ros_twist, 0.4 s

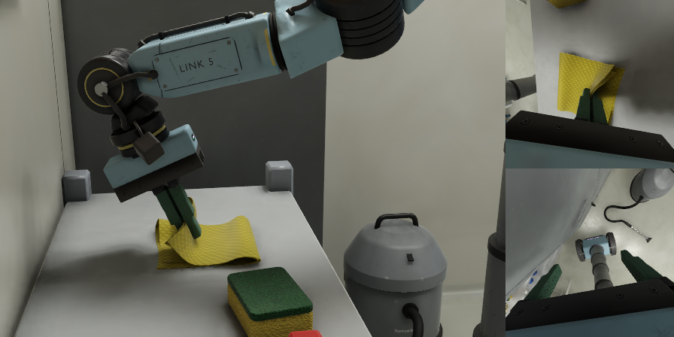R 357 12 1293, 0 0 -100, 0 -100 0, 110. L 259 608 988, -31 -25 -92, 70 59 -40, 2. Camera -294 1190 1314, 59 -76 -29, -79 -61 -1

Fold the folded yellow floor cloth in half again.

right_twist: {linear: {x: 0.000, y: 0.000, z: 0.000}, angular: {x: 0.00, y: 0.00, z: 0.00}}
right_gripper: {position: 0.110}
left_twist: {linear: {x: 0.003, y: 0.003, z: 0.000}, angular: {x: 0.00, y: 0.00, z: -0.01}}
left_gripper: {position: 0.000}
